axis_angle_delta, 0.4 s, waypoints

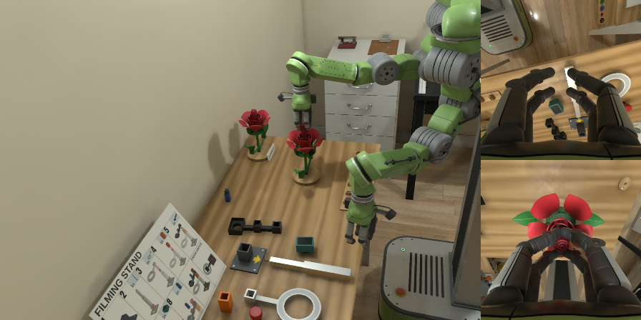R 552 33 248, -1 0 -100, 6 -100 0, 0, tips 18 -4 146, 18 6 147, -18 6 146, -18 -4 146. L 282 496 165, 0 0 -100, 26 97 0, 18, tips 18 17 147, 18 -17 146, -18 -17 147, -18 17 147. Base. Camera 197 1406 1094, 35 -75 -56, -93 -33 -14

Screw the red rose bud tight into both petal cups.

right position: 0.0 0.0 -0.9; rotation: 0.00 -0.02 1.00 15.6; thumb: 0.0 2.3 -1.3; index: 0.0 -3.4 -2.3; middle: 0.0 -3.1 -2.0; ring: 0.0 3.2 -2.2
left position: -0.1 0.0 0.0; rotation: -0.35 -0.93 0.12 0.3; gripper: 1.8; thumb: 0.0 0.0 0.0; index: 0.0 0.1 0.0; middle: 0.0 0.0 0.0; ring: 0.0 0.0 0.0
base: 0.0 0.0 0.0
